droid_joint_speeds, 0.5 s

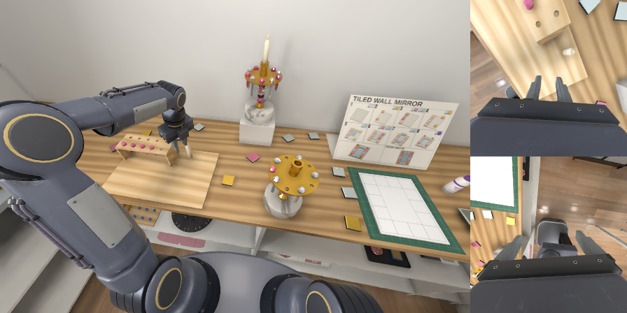R joints -3 -32 -27 87 -35 110 41, 117 -484 1192, 0 0 -100, -98 -21 0, 110. L joints -4 19 -2 91 -30 69 69, 482 286 1034, 9 14 -99, 83 -55 0, 29. Torso joints 493. Base. Head 8 49. Camera 48 10 1504, 65 9 -75, 14 -99 0

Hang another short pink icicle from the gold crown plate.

[0.00, 0.00, 0.00, 0.01, 0.00, 0.00, 0.00, 0.00, 0.42, 0.24, -0.18, -0.43, -0.01, -0.11, -0.08, 0.73, 0.002, 0.000, 0.000, 0.000, 0.00, 0.00]
